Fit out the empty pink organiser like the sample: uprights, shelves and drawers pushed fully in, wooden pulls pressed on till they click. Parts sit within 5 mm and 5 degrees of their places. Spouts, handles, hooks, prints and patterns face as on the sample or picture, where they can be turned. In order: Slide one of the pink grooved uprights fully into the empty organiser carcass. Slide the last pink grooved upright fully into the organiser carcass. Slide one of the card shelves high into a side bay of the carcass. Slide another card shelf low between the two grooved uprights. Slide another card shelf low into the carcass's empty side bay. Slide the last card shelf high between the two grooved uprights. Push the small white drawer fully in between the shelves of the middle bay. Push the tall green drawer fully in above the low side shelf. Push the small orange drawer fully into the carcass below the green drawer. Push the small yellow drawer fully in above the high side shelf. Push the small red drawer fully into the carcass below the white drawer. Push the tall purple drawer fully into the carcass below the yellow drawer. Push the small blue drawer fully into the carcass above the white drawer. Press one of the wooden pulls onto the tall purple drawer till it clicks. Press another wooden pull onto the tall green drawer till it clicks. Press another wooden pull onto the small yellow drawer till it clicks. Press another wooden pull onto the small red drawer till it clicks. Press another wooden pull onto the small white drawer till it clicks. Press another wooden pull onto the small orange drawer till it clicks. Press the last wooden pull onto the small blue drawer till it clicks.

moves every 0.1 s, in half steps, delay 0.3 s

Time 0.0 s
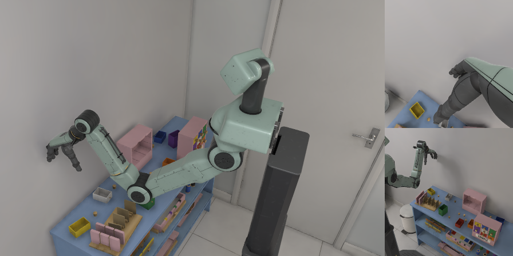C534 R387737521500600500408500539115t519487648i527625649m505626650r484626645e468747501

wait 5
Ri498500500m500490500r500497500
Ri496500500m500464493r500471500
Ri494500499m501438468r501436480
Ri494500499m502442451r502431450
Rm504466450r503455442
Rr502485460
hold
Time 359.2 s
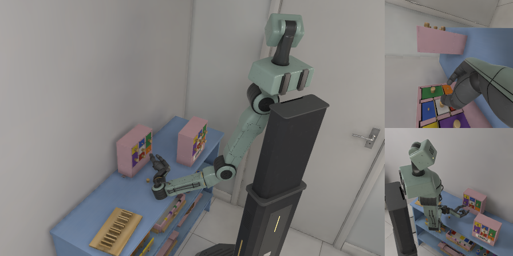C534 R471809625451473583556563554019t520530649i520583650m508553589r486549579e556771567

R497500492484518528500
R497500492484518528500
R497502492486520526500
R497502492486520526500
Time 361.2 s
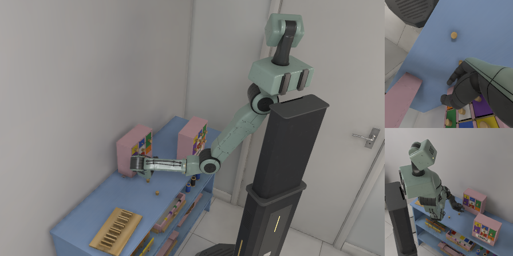C534 R472813616535520592475596489019t520530649i520583650m508553589r486549579e540765570

R497500495486520526500
R497502495484522526500
R499502496484522526500
R499502496486522526500
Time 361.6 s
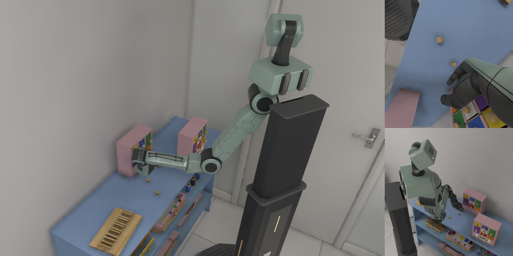C534 R471814615544537582454587485019t520530649i520583650m508553589r486549579e542766572

R497502495486522526500
R497500495486522524500
R499502496486522524500
R498502498486522526500
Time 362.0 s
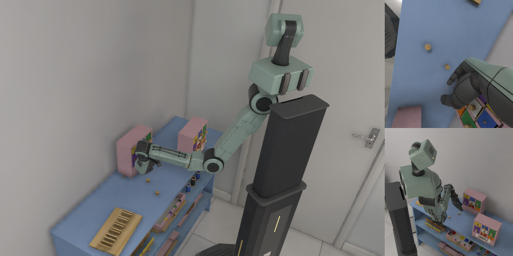C534 R471815613547555569434574485019t520530649i520583650m508553589r486549579e546768574

R498502498484522526500
R498502498484522526500
R498502498486522526500
R498504498486522524500
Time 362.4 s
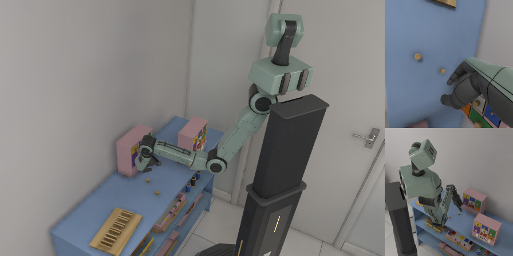C534 R470816612545571554419558491019t520530649i520583650m508553589r486549579e551769575

R498504498486522524500
R498504498486522526500
R496504497484522526500
R496504497484522524500
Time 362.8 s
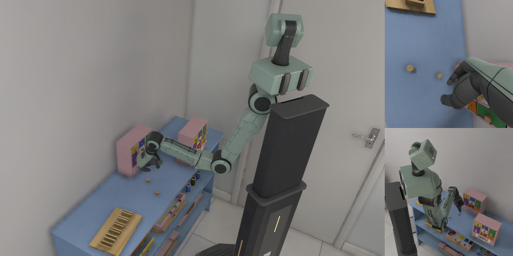C534 R469818610538584538409541500019t520530649i520583650m508553589r486549579e558772576

R496506499484524524500
R494506501484524524500
R493508503484522524500
R492510501486522524500
